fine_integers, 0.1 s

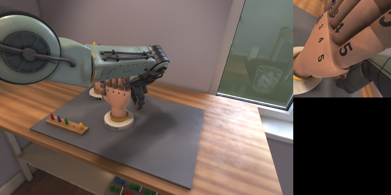R 784 -133 801, 14 -11 -98, 58 82 -1, 3, tips 20 40 148, 22 72 150, 8 53 82, -13 49 73. Base. Camera 220 -391 1206, 80 32 -52, 40 -91 6
78413,-13275,80101,9042,28361,-879,298,1970,4030,14823,2235,7173,15019,787,5304,8198,-1331,4869,7271,0,0,0

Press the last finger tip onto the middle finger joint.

78423,-13277,80113,9042,28359,-878,0,2254,6156,14063,2500,4969,14214,786,5304,7909,-1332,4970,7061,-1,0,1
